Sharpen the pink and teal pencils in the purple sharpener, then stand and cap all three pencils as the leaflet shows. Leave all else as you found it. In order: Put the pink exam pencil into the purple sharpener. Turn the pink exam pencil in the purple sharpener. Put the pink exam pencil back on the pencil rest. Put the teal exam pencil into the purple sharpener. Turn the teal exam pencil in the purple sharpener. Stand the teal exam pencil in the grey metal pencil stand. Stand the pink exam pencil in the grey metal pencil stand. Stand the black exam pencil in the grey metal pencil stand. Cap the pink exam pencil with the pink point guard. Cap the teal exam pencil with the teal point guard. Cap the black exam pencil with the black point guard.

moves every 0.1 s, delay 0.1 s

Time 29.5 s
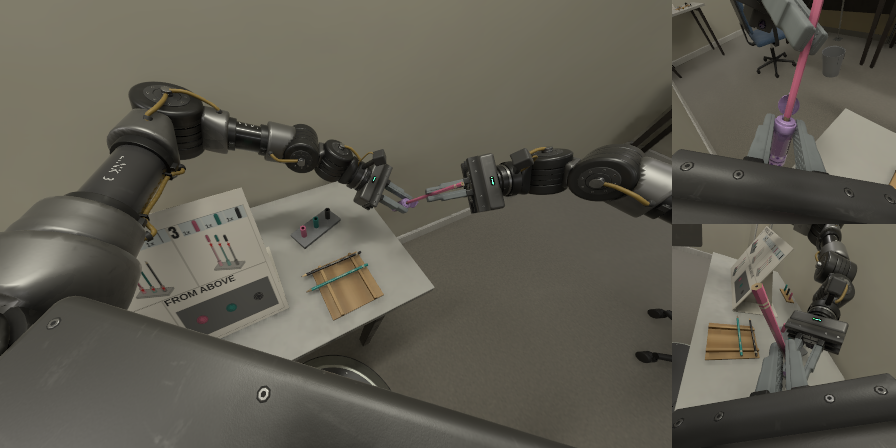C552 R551585336404528499483445582005e645557274 L548604346587545479461536415024e430549344 E514552

R497501501497509505500
R498501501497507505500
R499501501498506504500
R502502502498505504500
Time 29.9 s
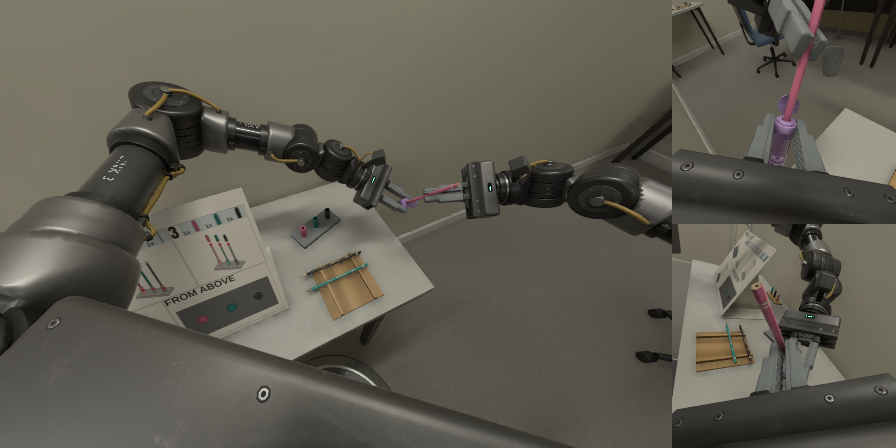C552 R550586337403522509496447585005e647563270 L548604346587545479460536416024e430549344 E514552

R503502502498505503500
R503502501498505503500
R501501501498506503500
R498501501498506503500
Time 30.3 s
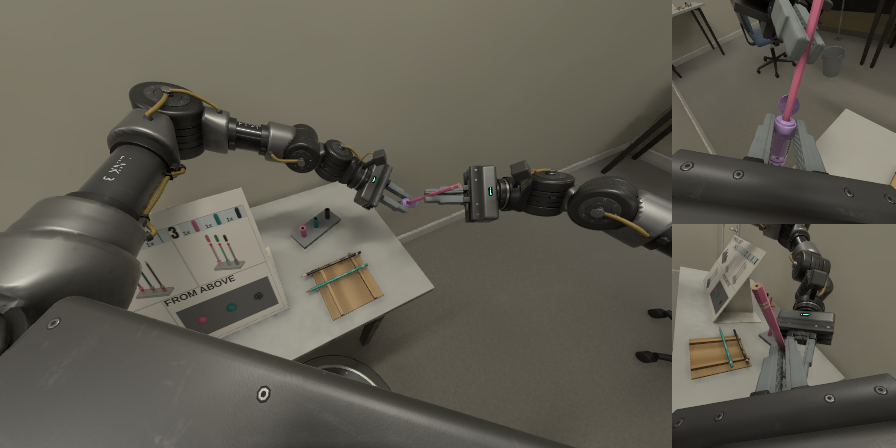C552 R551587337403518515504450586005e648566267 L548604346587545479461536415024e430549344 E514552

R496500501498505503500
R496500501498505503500
R498501501498506504500
R500502501498505504500
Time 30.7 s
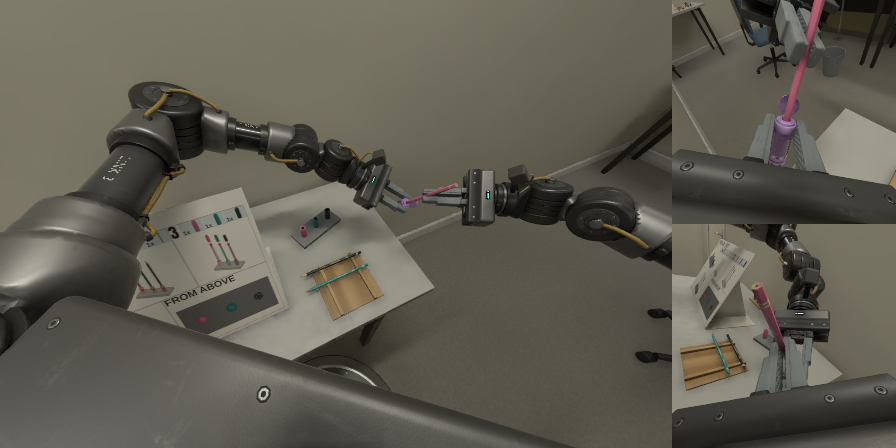C552 R550587338404515522513453587005e649569264 L548604346587545479461536415024e430549344 E514552

R500502501
R500503502500501501500
R499503502
hold
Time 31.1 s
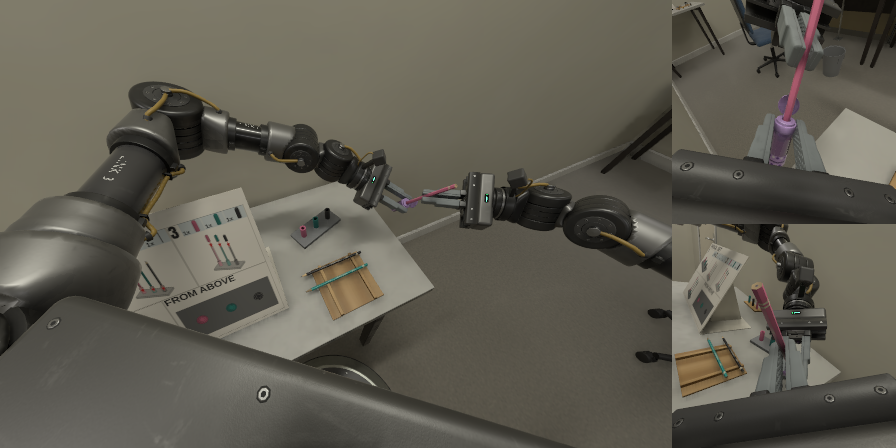C552 R550588338404512525517454587005e649572263 L548604347587545479461536415024e430549344 E514552

hold
R499501501500501499514
hold
hold
hold
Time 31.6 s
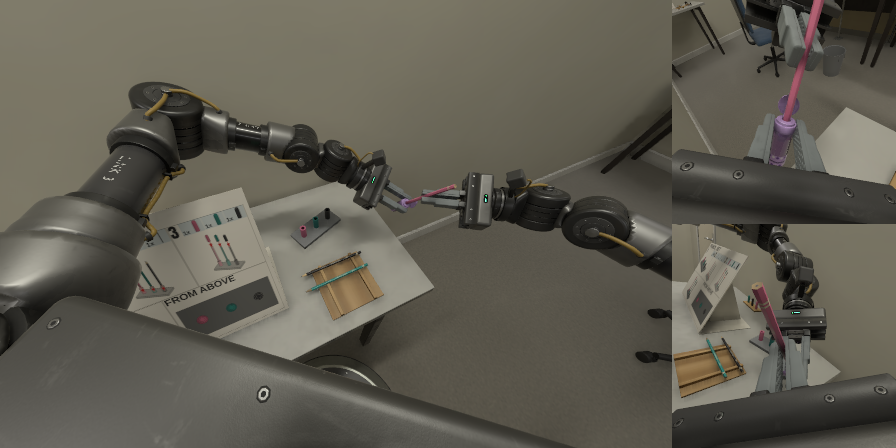C552 R550588338404512526518454587005e649572263 L548605347587545479461536415024e430549344 E514552

R500500500
R502499498500501497500
R504498497499503493500
R507495496497507487500
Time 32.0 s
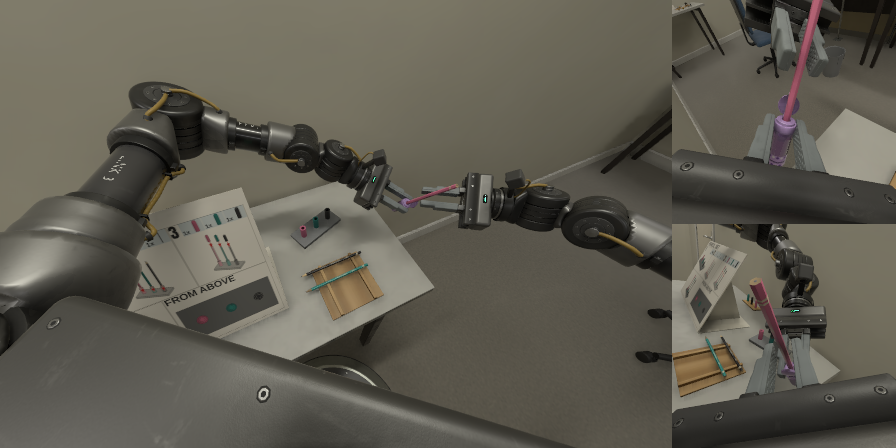C552 R550588338404513526517454587019e649572263 L548604346587545479461536415024e430549344 E514552

R510492494495510480500
R510490492495513475500
R509489492494515472500
R506489492494515471500
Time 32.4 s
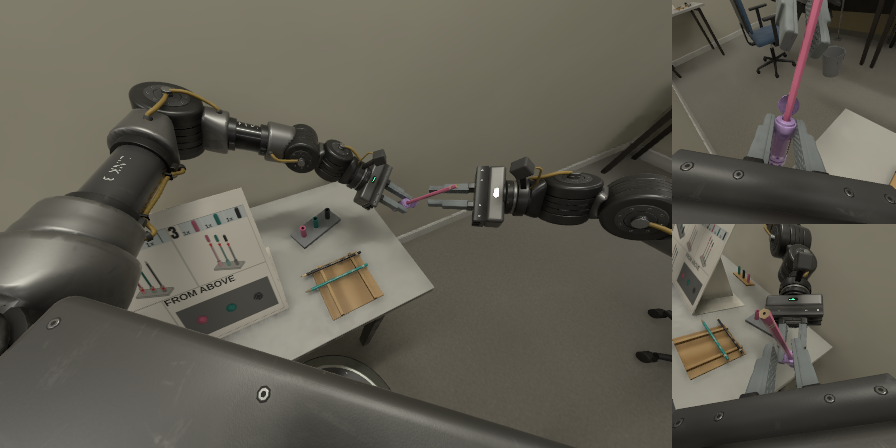C552 R553586336415537537517454587019e652560261 L548604346587545479461536415024e430549344 E514552

R504489493494515470500
R501491495494515471500e471437537
R498492496494514473500e462435540
R497493498495512477500
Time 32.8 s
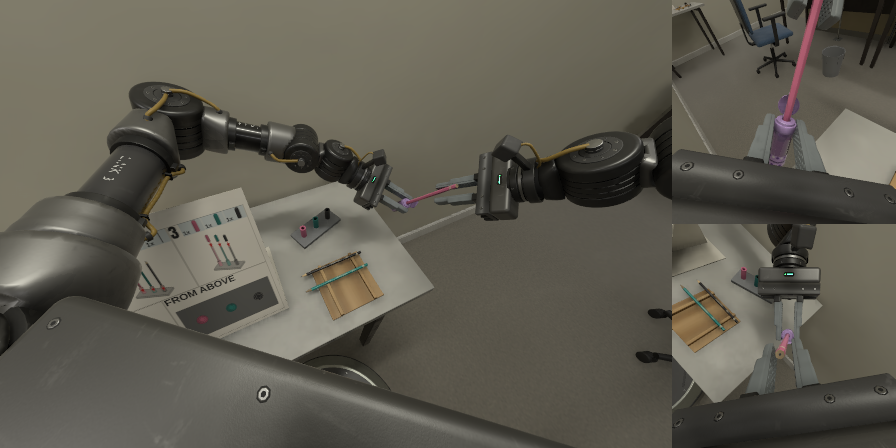C552 R555582333445568547518454587019e647539270 L548604346587545479461536415024e430549344 E514552

R498495498496509483500
R499498499498505490500
R500500499499502496480
hold
